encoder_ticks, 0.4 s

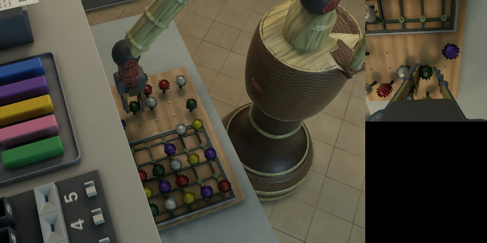R joints 9 31 30 77 0 42 -88, 666 -97 72, 0 0 -100, 98 -18 0, 34. Torso joints 260. Camera 941 637 1272, -28 -43 -86, -86 51 2
2148,2402,2391,2923,2049,2523,1043,34,260

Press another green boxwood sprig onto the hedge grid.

2147,2396,2389,2925,2049,2529,1043,25,260
